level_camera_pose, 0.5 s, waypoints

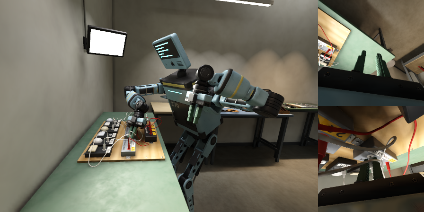R -153 388 889, -25 76 -60, 92 -1 -38, 11. L 162 199 668, -17 98 -11, 54 0 -84, 27. Base. Camera 443, 1 21 98, 100 -5 0
R462597472475576440592499462011 L540550417483598489554500416027 B500500500

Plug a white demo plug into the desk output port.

R462601472476576440592499461000
